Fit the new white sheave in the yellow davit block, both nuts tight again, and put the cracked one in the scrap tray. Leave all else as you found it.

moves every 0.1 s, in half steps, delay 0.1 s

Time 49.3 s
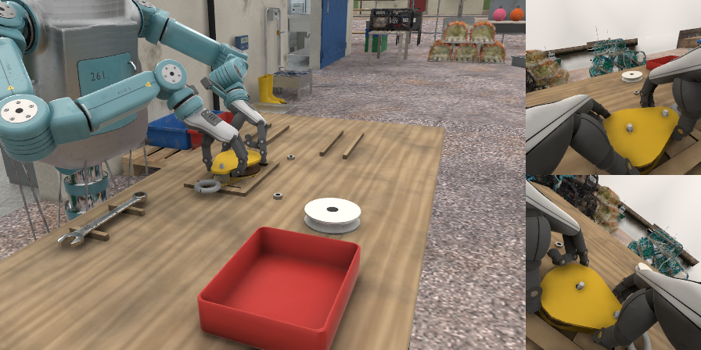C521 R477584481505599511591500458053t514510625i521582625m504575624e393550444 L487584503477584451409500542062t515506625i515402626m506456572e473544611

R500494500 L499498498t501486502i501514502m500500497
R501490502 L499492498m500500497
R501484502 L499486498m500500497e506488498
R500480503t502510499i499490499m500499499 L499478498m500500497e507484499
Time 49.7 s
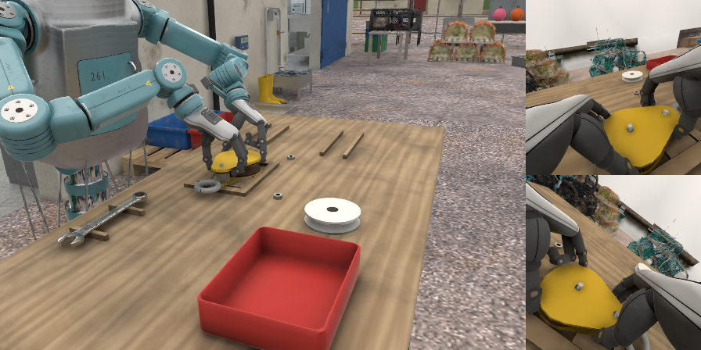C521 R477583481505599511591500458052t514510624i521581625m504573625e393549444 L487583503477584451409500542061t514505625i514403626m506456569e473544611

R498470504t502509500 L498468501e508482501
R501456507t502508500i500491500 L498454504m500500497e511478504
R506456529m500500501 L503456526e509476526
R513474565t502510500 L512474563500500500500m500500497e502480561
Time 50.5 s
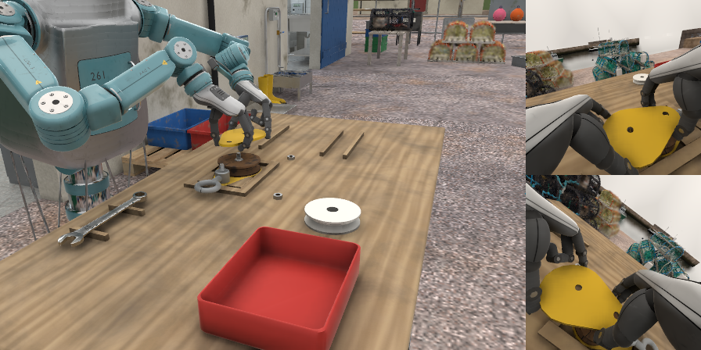C521 R481575500505599511591500459052t514510624i521581625m504573625e405548452 L490575522478584450409500541061t513506625i514403626m506456563e474537627

R521502603t502508500i500492499m500501500 L518502600
R521502603500498500500t502507500i500493500 L518502600500498500500t503486503m500499500
R520504601t502506500i500494500 L517504601
R518506602502498499500t503507500m500499500e538494580 L517504601
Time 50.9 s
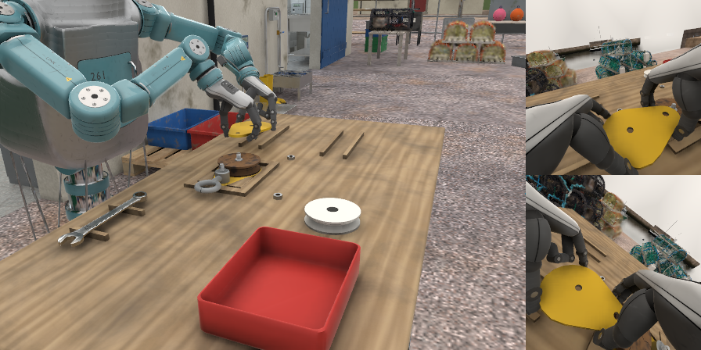C521 R485576521505599511592500460054t514509624i521581626m504574625e416548467 L494576543479584450408500540062t513506625i514403626m506456563e468533646

R514518585t503510500i500492499 L514518582
R509540555t503511500 L510542552
R506554526 L504554523
R502550509500498500500t503509500 L501550507t504486502
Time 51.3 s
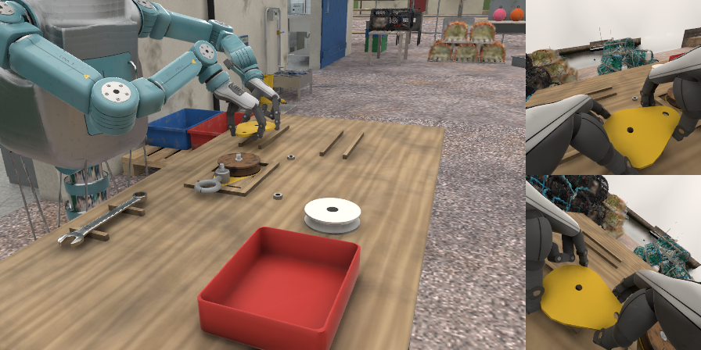C521 R488582535505599511592500460053t514509624i521581625m504574625e421549480 L497582557478584450408500540062t513506625i514403626m506455563e460528658

R500536503 L498536501e502508496
R498522501 L497522500
R500512500 L499512498
hold
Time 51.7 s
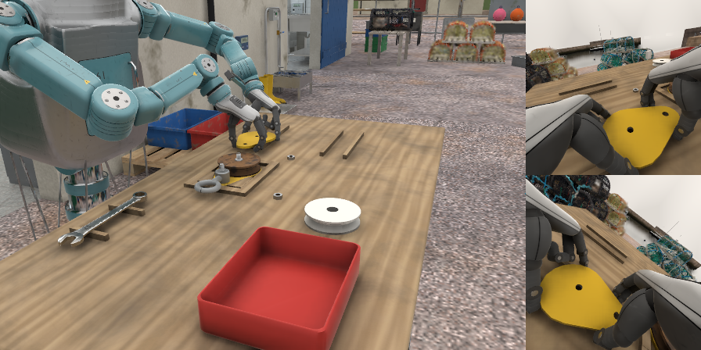C521 R488589536505599511592500461053t514509624i521581625m504574625e420552482 L497589558479584450408500540061t514505625i514403626m506455563e460530658

hold
Rt502507500i500494500 Lt502490502i500509501
Rt501502500i500498500 Lt501497501i500503501
Rt500499500i500501500m500501500 Lt500501500i500499500
Rt500499500i500501500m500502500 Lt500501500i500499500
Rt500498500i500502500m500503500 Li500499500
Rt500498500i500502500m500504500
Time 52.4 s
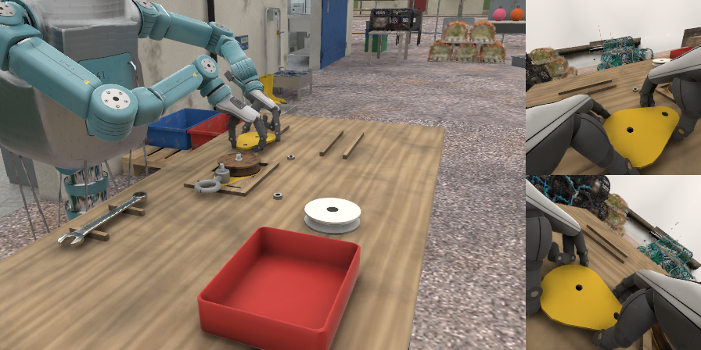C521 R488589536505599511592500461055t514508624i521582625m504574625e419553482 L497589558478584450408500540064t514508624i514401625m506455563e460531658

R500500500t501495500i500506500m500509500
Rt501489500i500511500m500520500 Li501501500
Rt501486500i500515500m500524500
Rt501484498i500516499m500523500 Li501502501
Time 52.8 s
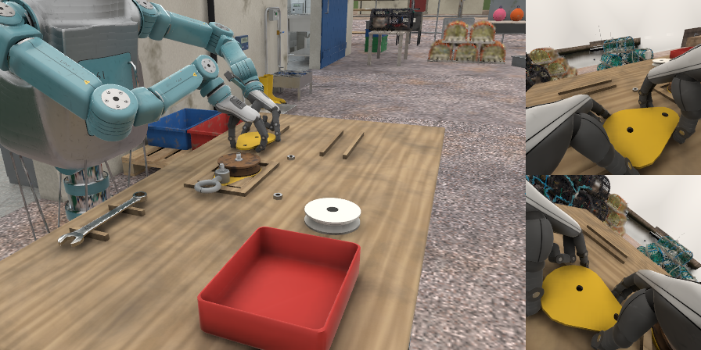C521 R488589536505599511592500461069t514502624i521589626m504584625e419553482 L497589558478584450408500540066t514508624i514400625m506455563e460531658

Rt501485495i500516496m500524497
Rt500484493i500516493m501524492
Rt500483491i500518490m500518490
Rt498485490i500516489m500511490
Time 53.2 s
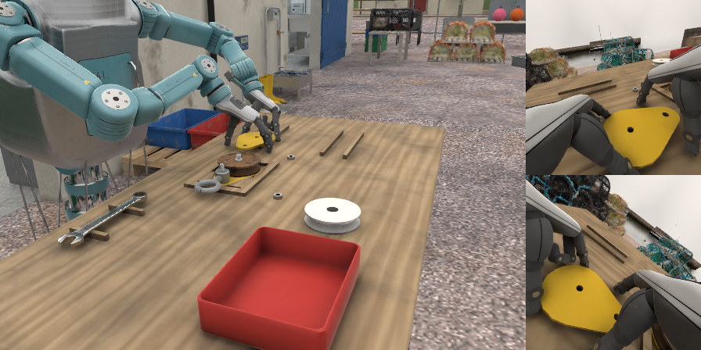C521 R488589536505599511592500461096t515483621i521607623m504614623e419553482 L497589558479584450408500540066t514508624i515400625m506455563e460531658

Rt498491494m500504495 Lt501498501
Rt500497497i501506494
Ri501503497
Ri500501499
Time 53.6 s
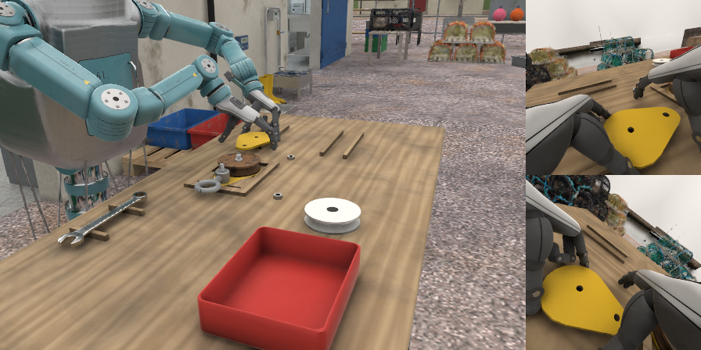C521 R488589536505599511592500461096t514469612i521623613m504625614e419553482 L497589558479584450408500540066t515508624i515400626m506455563e460531658

hold
hold
R500496500 Lt500497501i500502501
R500486500 L501498502i499502500
R500470500 L503496503t499497501i499502500
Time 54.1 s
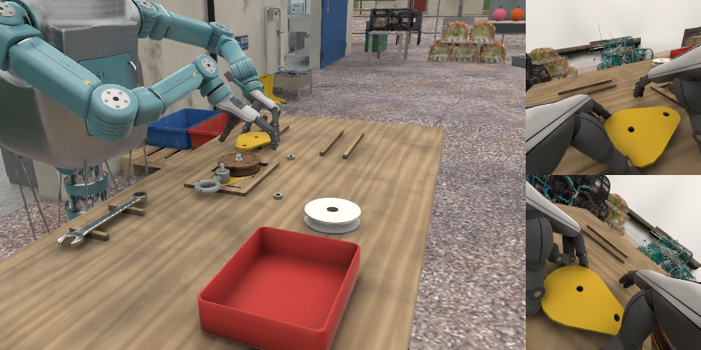C521 R488588536505599511592500461096t515470612i521624612m504625614e419553482 L497589558478584450408500540065t515508624i515401626m506455563e460531658

R497444497e515474493 L504490507
R497428487 L505482512
R492438457497494503500 L505472512i500498499
R485464423494490505500 L503464510t501500500i500496498
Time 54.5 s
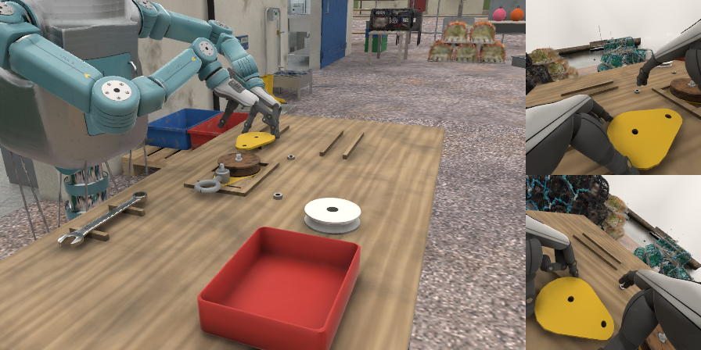C521 R487577534505599511592500462096t515470612i521624612m504625614e422548480 L498586560479584450408500540060t514506625i514406627m506455563e459529659

R481486403492488506500 L504460507t500501500i500494499m500501502
R479498397492486506500e465490417 L502460509t501502499i501493498m500501506
R479502397491486508500e460488418 L503460510m500502507
R482502400492488506500e458486425 L505460509i501497499m500501507
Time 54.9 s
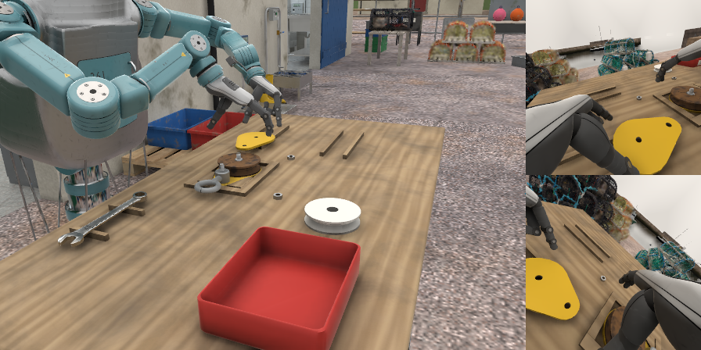C521 R483574514500600506596502470096t515470612i521624612m504625614e417546465 L498578562479584450408500540062t515506625i514401626m506456567e458525661

R485502416494490505500 L504466507t500502500m500500505
R487502438495492504500 L502474506t500501500i500499500m500499504
R492502465497494503500
L501496502
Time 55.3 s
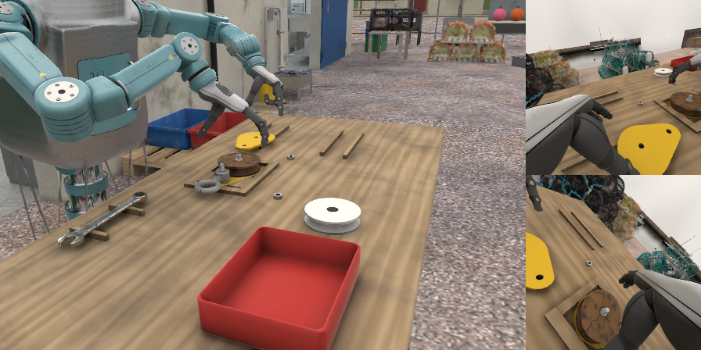C521 R480574499497600502597504476096t515470612i521624612m504625614e409544453 L499572563479584450408500540065t515508624i515399625m506457573e457522663

hold
R501500502
hold
R500506500
R500516500
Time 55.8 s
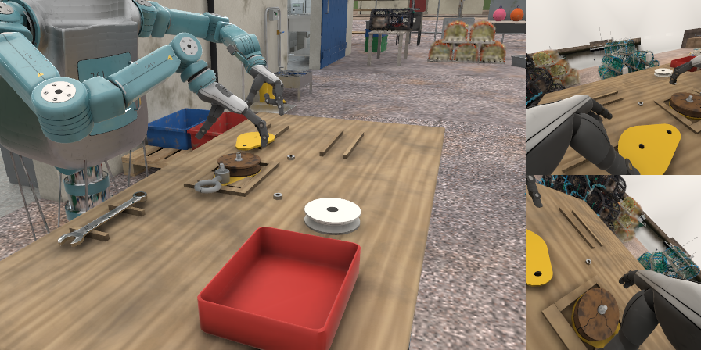C521 R480574497496600501597504478096t515470612i521624612m504625614e408544451 L499571563479584450408500540065t515508624i515399625m506456574e457522663

R502526499
R503534500
R500540500
R500540500
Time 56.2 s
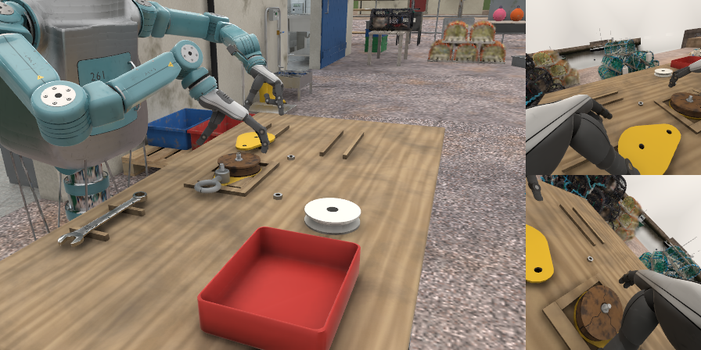C521 R480579497496600501597504478096t515470612i521624612m504625614e407546452 L499571563479584450408500540065t515508624i515399625m506456574e457522663

R500534500
R498524501
R498512501
hold
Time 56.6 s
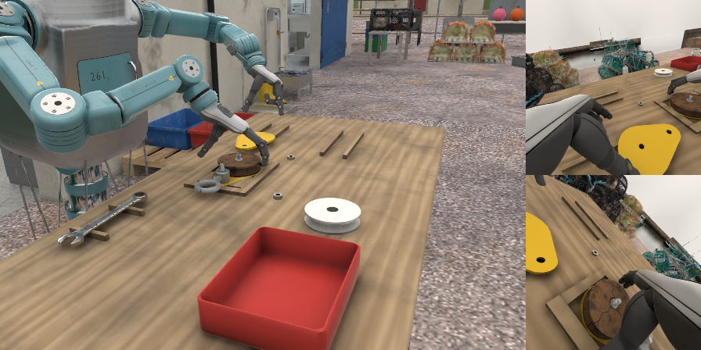C521 R480586497496600501597504478096t515470612i521624612m504625614e405549453 L499571563479584450408500540065t515508624i515399625m506456574e457522663

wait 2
Rt503503503i501497503m500497504
Rt504510507i502491505m499492504
Rt504512507m499491503
Rt504512506i501491504m499490503
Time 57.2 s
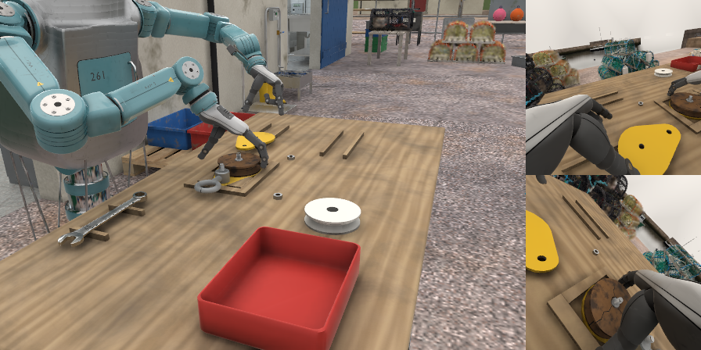C521 R480587498496600501597504478096t517472615i522621615m504622617e405549453 L499571563479584450408500540065t515508624i515399625m506456574e457522663

Rt504519507i500496502m500491502
Rt503517506i499496502m500492502
R497500500500500503500t501518505i499496502m501496503
Rt497517504i499495503m501495503
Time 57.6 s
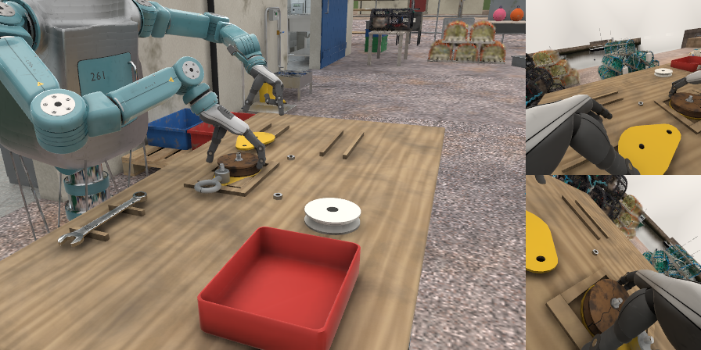C521 R480587497496600501597504478096t522492624i523615618m503613619e405549453 L499571563479584450408500540065t515508624i515399625m506456574e457522663

Rt493517502i500491503
R497502503500500500500t494517502
Rt495518500m500497501
Rt494519500m500496501
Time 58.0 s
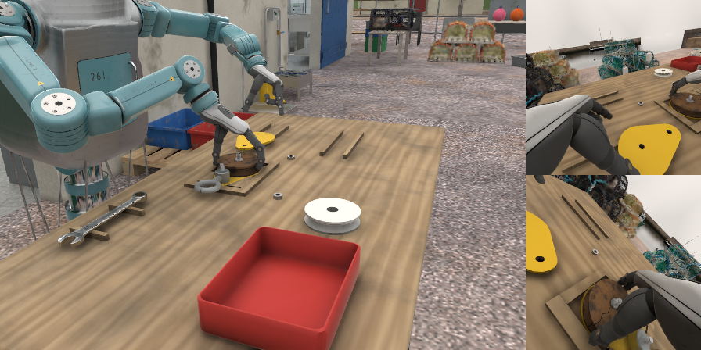C521 R480586497495600501597505477092t518506627i523614619m504612621e405549453 L499571563479584450408500540065t515508624i515399625m506456574e457522663

Rt494520499
R499498498i499492503
R499488498t499517500
R500476497t502516500m500493502
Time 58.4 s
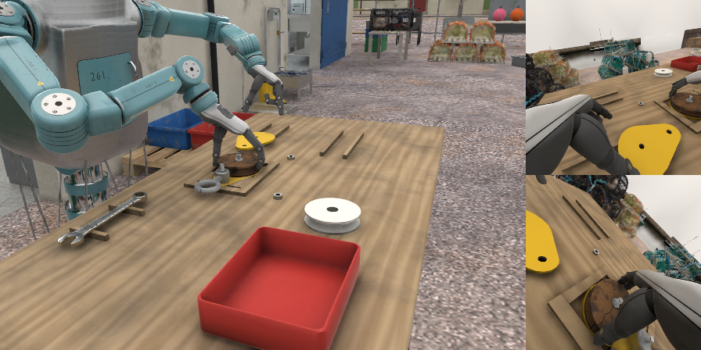C521 R480586498495600501597505477091t512509627i523615617m503614620e405549453 L499571563479584450408500540065t515508624i515399625m506456574e457522663

R502464499
R502450499
R502432496e518466493
R501430476500508500500e511462485
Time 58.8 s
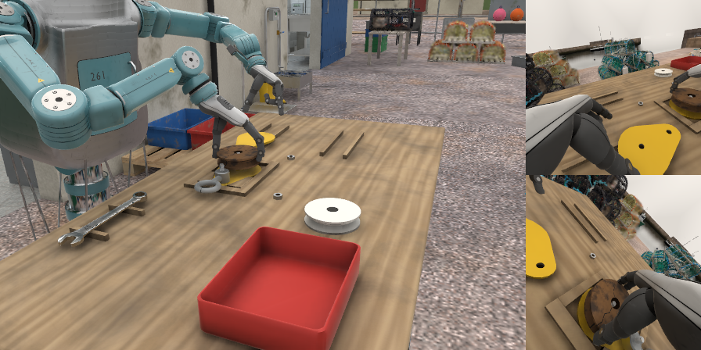C521 R480580497495600501597505477091t513509627i523615617m503614620e407546452 L499571563479584450408500540065t515508624i515399625m506456574e457522663

R498446442500522500500
R496470412500532500500
R496488396500536500500
R496498393499538498500
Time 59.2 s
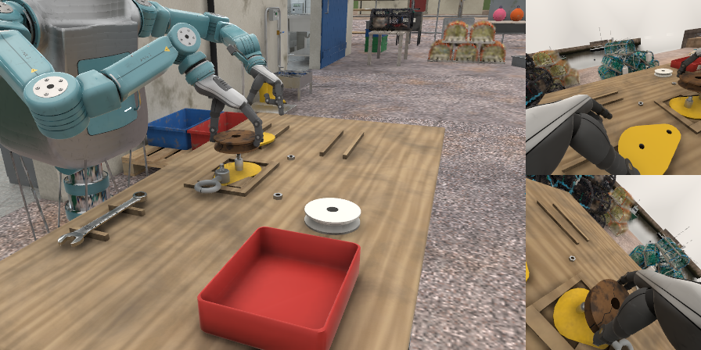C521 R480569487495600502594505465091t513509627i523615617m503614620e406541448 L499571563479584450408500540065t515508624i515399625m506456574e457522663

R496500393499538498500
R496500393500540500500
R495500392500538500500e477486475
R494500393498538501500e478484477
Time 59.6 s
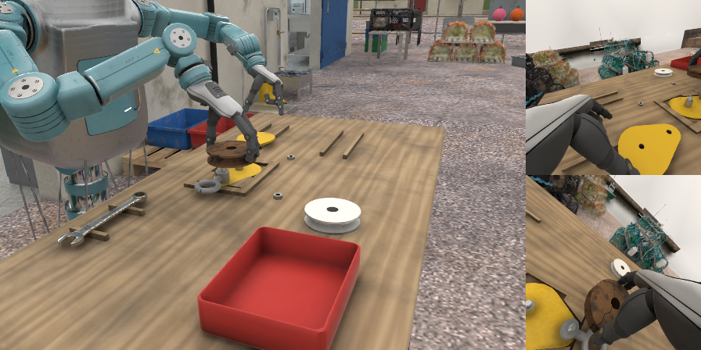C521 R479569465496600503580505441091t513509627i523615617m503614620e400540442 L499571563479584450408500540065t515508624i515399625m506456574e457522663

R494500393497538500500e483486483
R496498393499538498500e488488486
R496498393499538498500e494488490
R496498393500538500500e499486493
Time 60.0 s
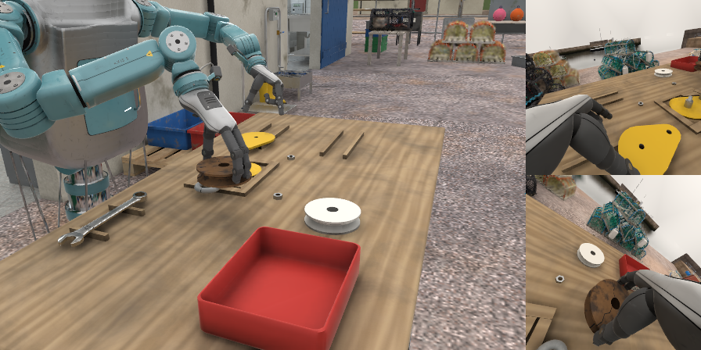C521 R478569445497600503564505423091t513509627i523615617m503614620e396537438 L499571563479584450408500540065t515508624i515399625m506456574e457522663

R495500395500538500500e505484496
R495500395497538500500
R496498393497538500500
R497500406499534498500
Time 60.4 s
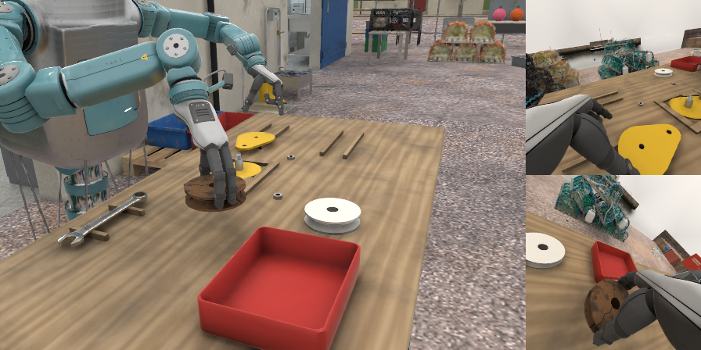C521 R477569420498600505537505407091t513509627i523615617m503614620e397534437 L499571563479584450408500540065t515508624i515399625m506456574e457522663

R498498423499528498500
R497500450497518500500
R499498477497508500500
hold
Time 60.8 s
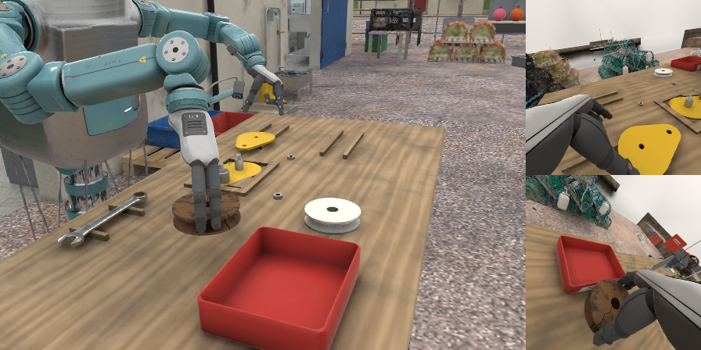C521 R476569403499600505517505402091t513509627i523615617m503614620e401530439 L499571563479584450408500540065t515508624i515399625m506456574e457522663

R501498502
hold
B501500500
B508497500
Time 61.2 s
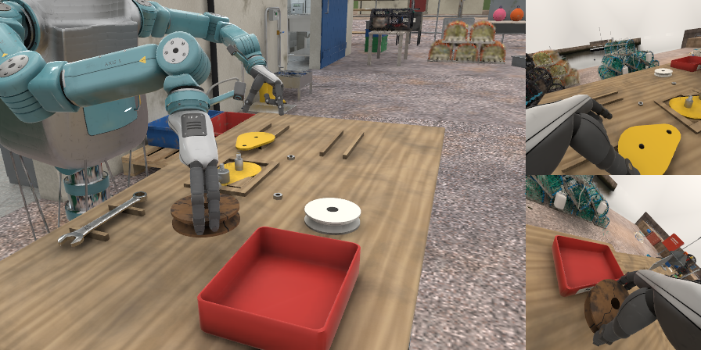C521 R476569403499600504516504401091t513509627i523615617m503614620e401530439 L499571563479584450408500540065t515508624i515399625m506456574e457522663

B521492501
B535487501
B546483501
B551480502
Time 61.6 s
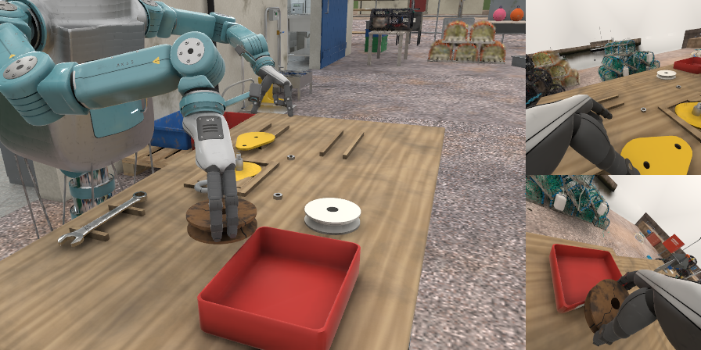C521 R485569395499600504517504401091t513509627i523615617m503614620e407530433 L507571556479584450408500539065t515508624i515399625m506456574e463522657

B551480502
B546483501
B536487501
B523491501
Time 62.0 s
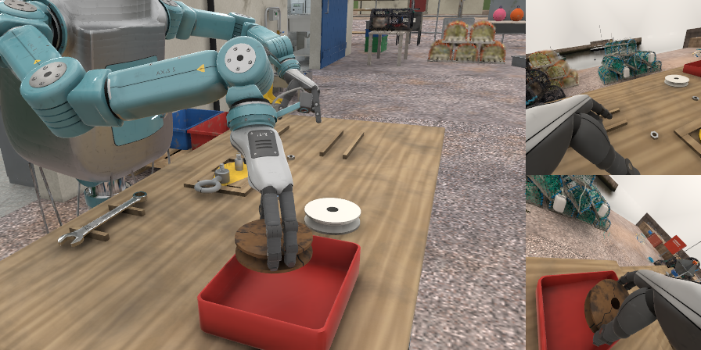C521 R502570379499600504517504402091t513509627i523615617m503614620e425530417 L524572540479584450408500539065t515508624i515399625m506456574e480522642

hold
hold
hold
hold
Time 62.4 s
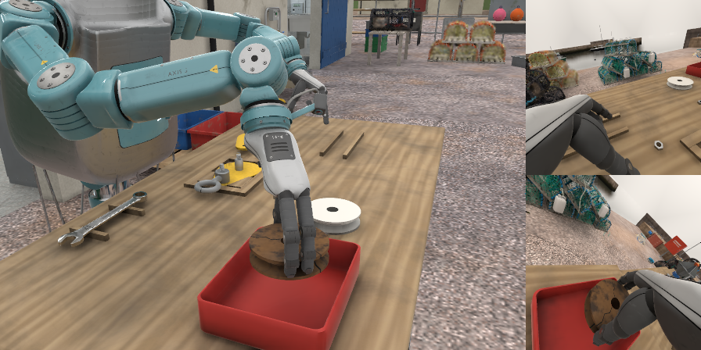C521 R505569377499600504517504402091t513509627i523615617m503614620e430530412 L527571538479584450408500539065t515508624i515399625m506456574e484522637

hold
hold
hold
hold
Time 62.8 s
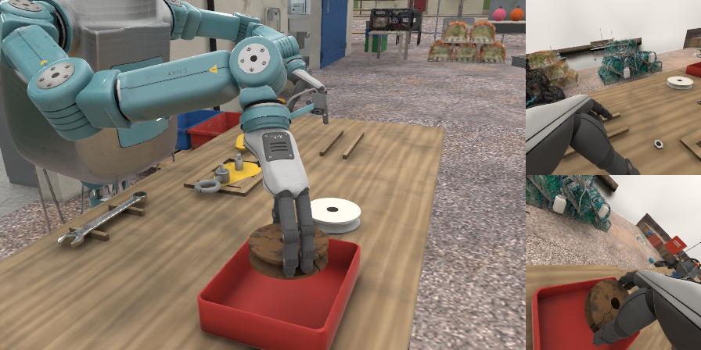C521 R505569377499600504517504402091t513509627i523615617m503614620e429530413 L527571538479584450408500539065t515508624i515399625m506456574e484522638

hold
R499518498
R497538497
R498556494
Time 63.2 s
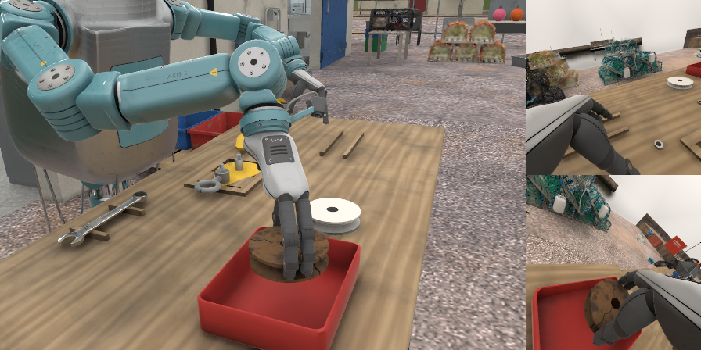C521 R505572377499600504517504402091t513509627i523615617m503614620e429531413 L527571538479584450408500539065t515508624i515399625m506456574e484522638

R499562493
R499556496
R499544498
R500528500
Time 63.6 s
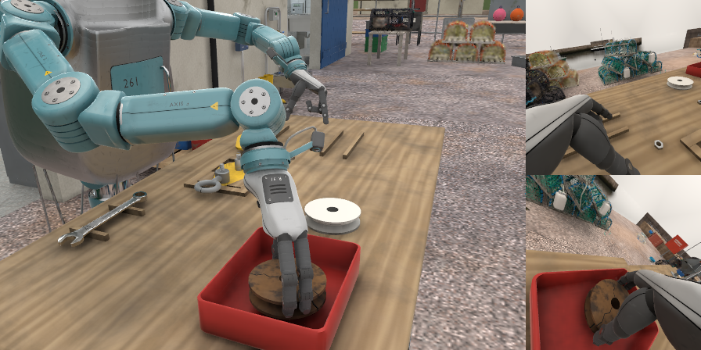C521 R505583376499600504517504402091t513509627i523615617m503614620e429536414 L527571538479584450408500539065t515508624i515399625m506456574e484522638

R500518500
R500508500
hold
hold
Rt501508500i500496502m500496501
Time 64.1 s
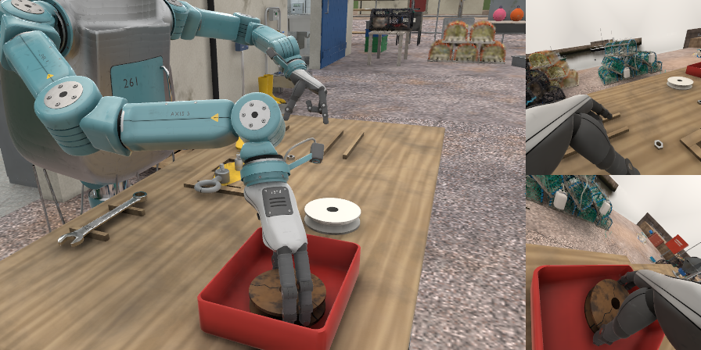C521 R505587376499600504517504402091t513509627i523616617m503614620e429538415 L527571538479584450408500539065t515508624i515399625m506456574e484522638

Rt501500500i500500501m500500501
Rt500499500i500501499m500501499
Rt500499500i500501498m500502498
Rt499499500i500502498m500502498
R500498500t500498500i500503498m500503498
R500490500t500484496i499510493m501508494
R500476500t501473491i499510492m501512490
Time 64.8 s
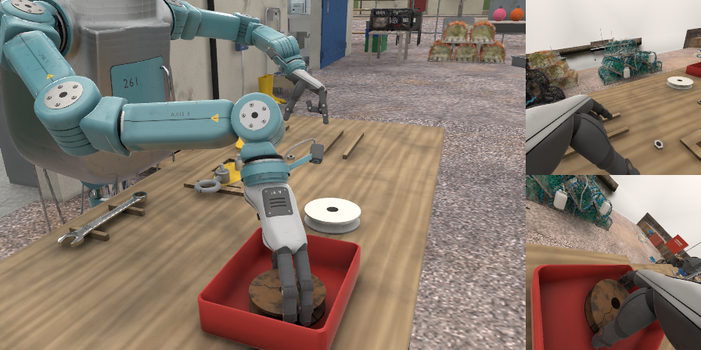C521 R505587376499600504517504402096t513506627i523619615m503617618e429538415 L527571538479584450408500539065t515508624i515399625m506456574e484522638

R500448500t501469488i498508494m501509493
R500426503500498500500t503477489m500504497
R507426521500488500500t502487493i499502499m500498502
R516444541500478500500t501495495i499500500m500496503
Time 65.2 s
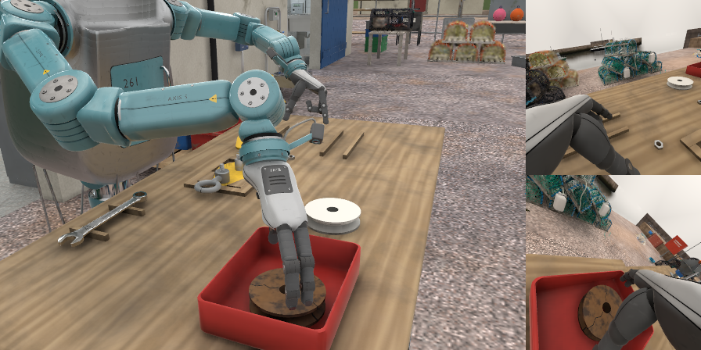C521 R505577376499600504518504402096t514475617i522628608m504628610e429534413 L527571538479584450408500539065t515508624i515399625m506456574e484522638

R520472556501468502500t499498497i500498501e494492492
R523496562501464502500t500499499i500497503
R522508565500464500500i500496504
R525510568502464499500i500496504
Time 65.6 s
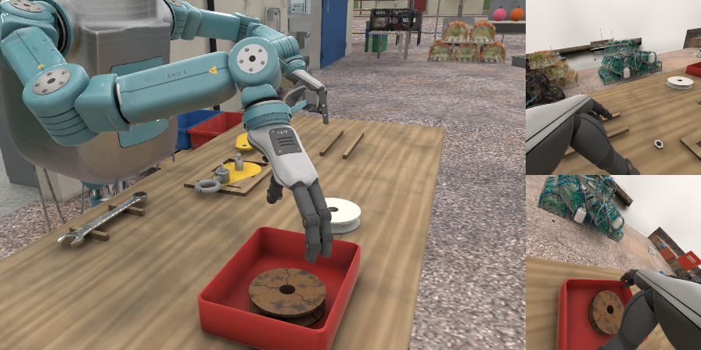C521 R508570386498600504537504407096t515469612i521627609m504624613e427533412 L527571538479584450408500539065t515508624i515399625m506456574e484522638

R524508566502462499500i500497502
R524508566501462502500
R522508565501464502500t500500499
R524508566500464500500
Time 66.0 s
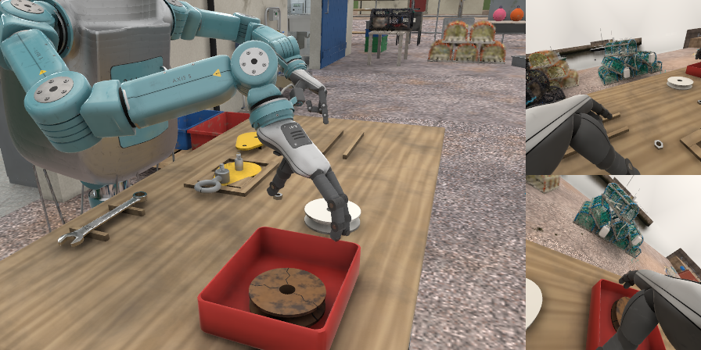C521 R513572400497600503561504421096t515470613i521623612m504624613e427536413 L527571538479584450408500539065t515508624i515399625m506456574e484522638

R524508566502462499500
R524508566502462499500
R524508566500464500500e510500510
R522508565500464500500
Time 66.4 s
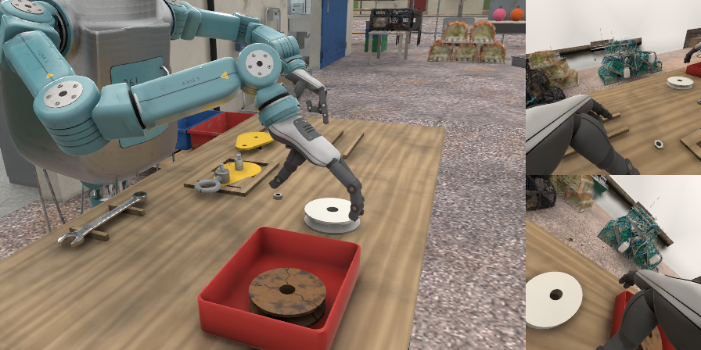C521 R518573412497600503578504437096t515469612i521623612m504624613e429538415 L527571538479584450408500539065t515508624i515399625m506456574e484522638

R522506565500464500500
R521508563500464500500
R519508554500470500500
R515506540502478499500
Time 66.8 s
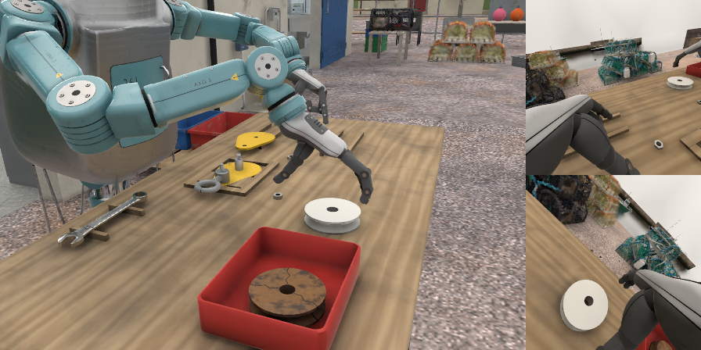C521 R523575428496600501593504463096t515469612i521623612m504624613e432538418 L527571538479584450408500539065t515508624i515399625m506456574e484522637

R508502522502488499500
hold
hold
hold
